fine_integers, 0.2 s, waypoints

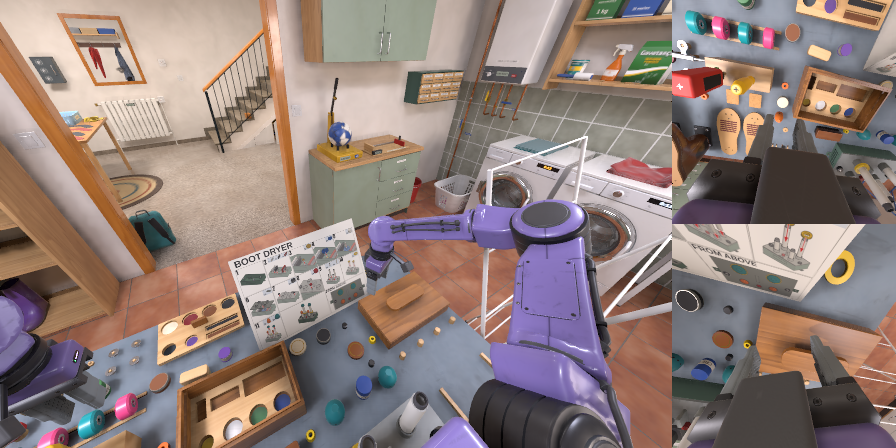R 488 -411 142, -3 0 -100, 42 -91 -1, 72. L 441 240 294, 1 0 -100, 0 -100 0, 30. Base. Camera 125 -44 744, 69 -41 -59, -50 -86 0
48770,-41146,14209,-30655,-6793,406,7247,44053,24014,29415,31409,-33,92,2970,0,0,0

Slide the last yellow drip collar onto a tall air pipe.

53053,-46723,13482,-30216,-7120,-1881,7247,44044,24010,29387,31414,-31,88,2969,7,0,1
